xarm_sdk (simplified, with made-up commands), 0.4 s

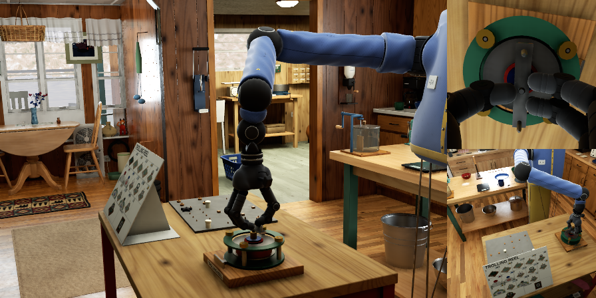R 760 108 959, -1 1 -100, 96 30 0, 11, tips 0 -17 159, 15 16 160, -15 16 160. Base. Camera 1013 1394 1396, -13 -98 -17, -99 14 -3
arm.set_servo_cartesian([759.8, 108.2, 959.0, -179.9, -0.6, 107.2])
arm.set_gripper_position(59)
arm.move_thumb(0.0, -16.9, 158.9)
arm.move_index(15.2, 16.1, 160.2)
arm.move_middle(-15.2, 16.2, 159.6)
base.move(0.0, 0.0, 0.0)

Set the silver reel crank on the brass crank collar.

arm.set_servo_cartesian([759.6, 107.9, 948.4, -179.9, -0.6, 107.2])
arm.set_gripper_position(0)
arm.move_thumb(0.0, -9.4, 154.4)
arm.move_index(15.2, 9.8, 157.0)
arm.move_middle(-15.2, 10.9, 157.1)
base.move(0.0, 0.1, 0.0)
